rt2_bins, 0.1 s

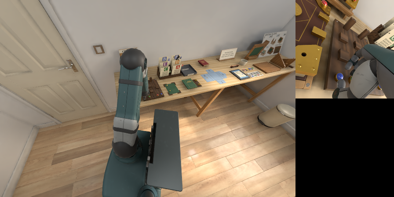R 56 -491 32, 0 0 -100, -4 -100 0, 16, tips 17 25 107, 17 69 108, 7 43 74. Base. Head -82 52. Camera -50 99 774, 9 -61 -79, -99 -14 0

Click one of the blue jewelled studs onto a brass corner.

0 128 128 124 128 128 128 211 128 128 128 128 128 128 128 128 128 128 128 128 128 128
